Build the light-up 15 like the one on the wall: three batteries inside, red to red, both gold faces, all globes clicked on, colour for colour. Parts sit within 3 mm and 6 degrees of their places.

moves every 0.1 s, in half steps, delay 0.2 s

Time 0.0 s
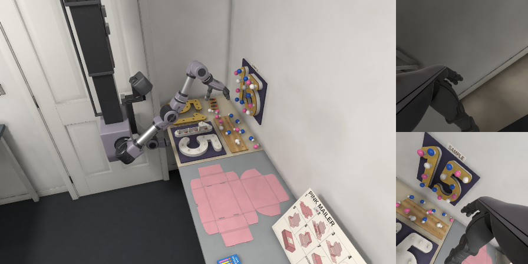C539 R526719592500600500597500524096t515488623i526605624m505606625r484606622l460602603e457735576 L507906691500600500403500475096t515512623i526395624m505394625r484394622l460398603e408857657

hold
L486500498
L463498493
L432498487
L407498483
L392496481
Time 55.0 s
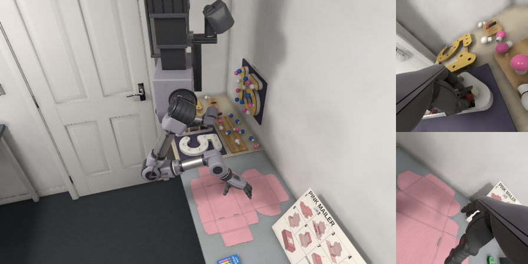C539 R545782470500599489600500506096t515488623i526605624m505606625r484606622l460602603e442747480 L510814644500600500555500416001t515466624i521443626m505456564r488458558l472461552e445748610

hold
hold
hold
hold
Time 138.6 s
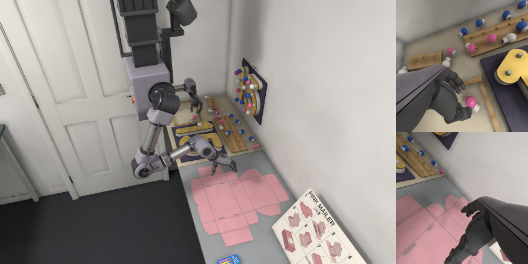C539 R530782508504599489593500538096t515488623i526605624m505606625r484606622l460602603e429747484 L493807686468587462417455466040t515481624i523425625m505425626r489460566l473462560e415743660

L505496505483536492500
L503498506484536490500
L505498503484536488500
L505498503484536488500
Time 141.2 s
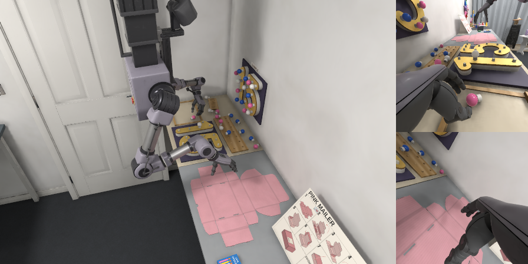C539 R530782508504599489593500538096t515488623i526605624m505606625r484606622l460602603e429747484 L492813686464587466431500572040t515481624i523425625m505425626r489460566l473462560e449736667

L490518489
L495510495t500496500i500505500m500505500
Lt500497500i500505500m500504500
Lt500497500i500505500m500504500
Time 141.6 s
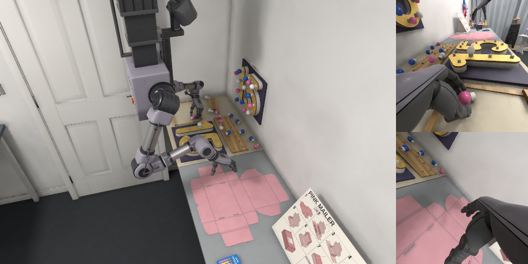C539 R530782508504599489593500538096t515488623i526605624m505606625r484606622l460602603e429747484 L490817684464587466431500572031t515477624i523430625m505431625r489460566l473462560e448738666

Lt500497500i500505500m500504500
Lt500501500i500503500m500504500
Lt500498500m500501500
L500500500t501489498i500505499m500503499r500500498l500500498
Lt502481495i499508497m500506497r500500497
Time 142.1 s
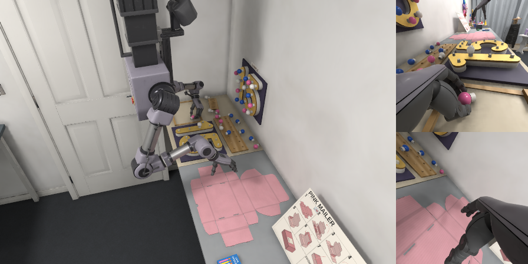C539 R530782508504599489593500538096t515488623i526605624m505606625r484606622l460602603e429747484 L490817684464587466431500572026t515477624i522435626m505436625r489460566l473462560e448738666

Lt502479494i499509497m500508496l500500497
Lt502480494i499511496m500510496r500500497
L500500498r500500497l500500498
Ll500500498
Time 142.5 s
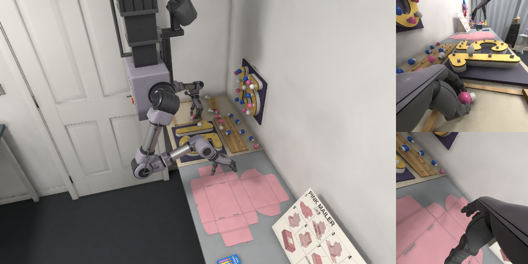C539 R530782508504599489593500538096t515488623i526605624m505606625r484606622l460602603e429747484 L490817684464587466431500572022t515473624i522435625m505435625r489460563l473462557e448738666

L500500498i499511497r500500497l500500498
hold
Lr500499497l500499498
hold
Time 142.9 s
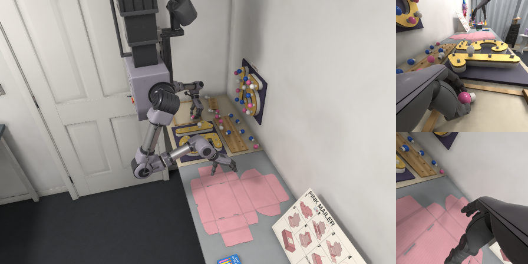C539 R530782508504599489593500538096t515488623i526605624m505606625r484606622l460602603e429747484 L490817683464587466431500572022t515473624i522436625m505436625r489460559l473462554e447738665

L502492498
L505476493504500497500r500499499l500499498
L507466489511500490500
L505462481519500479500
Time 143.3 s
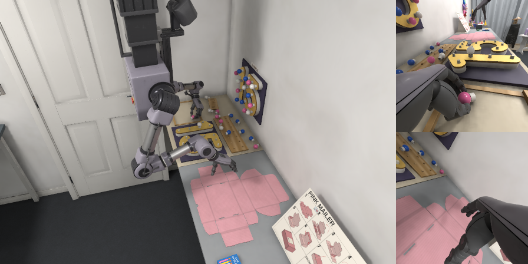C539 R530782508504599489593500538096t515488623i526605624m505606625r484606622l460602603e429747484 L490815683465588467431500572022t515473624i522436625m505436625r488459557l473461553e444739665

L507464475524500472500r500499499l500499499
L508468471526500472500
L512472470528498470500
L512476472526500470500
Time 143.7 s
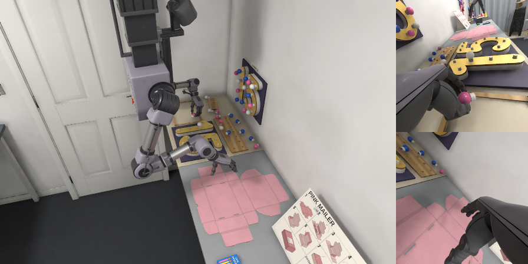C539 R530782508504599489593500538096t515488623i526605624m505606625r484606622l460602603e429747484 L492809679478595480431499572022t515473624i522436625m505436625r488458556l472460551e427741665

L510478472528500470500
L510482472528500472500
L510482470528500470500
L510484470526500470500
